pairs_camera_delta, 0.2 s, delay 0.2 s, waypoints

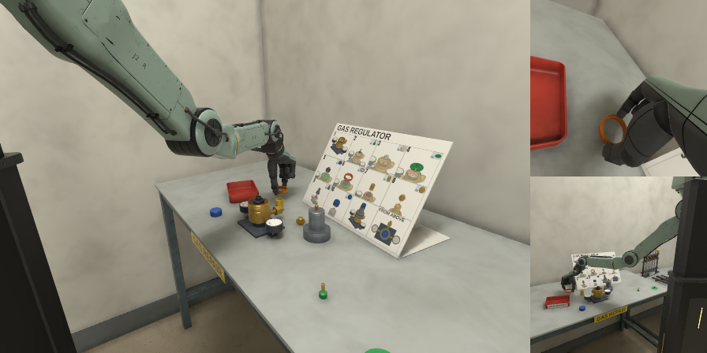R 57 37 1134, 6 95 32, 46 -31 83, 34, tips 19 20 149, 20 92 150, 8 54 77, -13 50 69. Base. Camera 1235, -6 -95 -31

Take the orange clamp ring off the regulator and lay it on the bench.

position x=+1 y=+19 z=+7 rotation rx=+0.5 ry=+0.1 rz=-0.3 grip=-15 thumb thumb_x=+1 thumb_y=+6 thumb_z=-1 index index_x=+1 index_y=-6 index_z=-1 middle middle_x=+0 middle_y=+0 middle_z=+0 ring ring_x=+0 ring_y=+0 ring_z=+0 | base forward=+0 left=+0 turn_left=+0.0
